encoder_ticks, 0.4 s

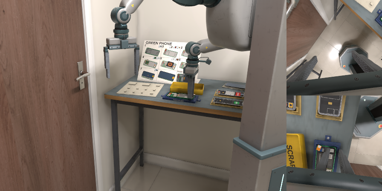R joints 58 28 -93 104 -122 80 37, 496 -93 39, 0 0 -100, -68 73 0, 31. L joints 114 -24 142 126 -84 -44 -95, 464 319 218, 0 0 -100, 0 -100 0, 128. Torso joints 909. Base. Camera -648 723 534, 86 -39 -34, -42 -91 0
2710,2363,990,3226,659,2960,2466,31,3345,1779,3664,3486,1089,1548,969,128,909,0,0,2048

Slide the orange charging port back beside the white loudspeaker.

2714,2408,1027,3198,686,2954,2549,18,3343,1780,3664,3485,1091,1549,968,128,910,0,0,2048
